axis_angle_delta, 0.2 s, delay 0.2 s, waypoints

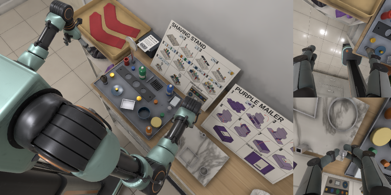R 398 -410 67, -1 0 -100, -10 100 0, 8, tips 0 -14 144, 12 11 146, -12 12 146. L 491 231 189, 0 0 -100, 0 -100 0, 126, tips 0 75 145, 12 -74 147, -12 -74 147. Base. Camera 62 -400 1032, 36 20 -91, 47 -88 0

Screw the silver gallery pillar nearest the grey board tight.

right position: -0.3 0.0 0.1; rotation: -0.01 0.00 -1.00 53.4; gripper: 0.0; thumb: 0.0 2.4 -1.3; index: 0.0 -2.0 -0.9; middle: 0.0 -1.8 -0.9
left position: 0.0 0.1 -0.1; rotation: -0.50 -0.87 0.03 0.1
base: 0.1 0.0 0.0
